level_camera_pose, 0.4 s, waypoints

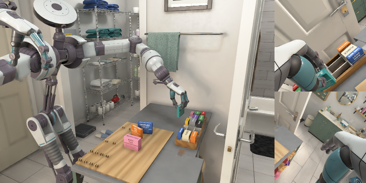R -354 100 665, 0 100 0, 95 0 -32, 119, tips 21 -14 152, 30 130 154, 6 130 155. L 272 494 1253, 14 99 -3, -80 13 59, 14, tips 22 -41 153, 34 -75 154, 10 -75 154. Base. Camera 1490, 0 29 96, 100 1 0
R412525416500600500595500468119t500500500i500500500m500500500 L568623563514599497420513559014t500500500i500500500m500500500 B500500500

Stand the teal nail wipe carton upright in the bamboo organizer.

L589627577515599500412514545000t502483495i499508498m499508497
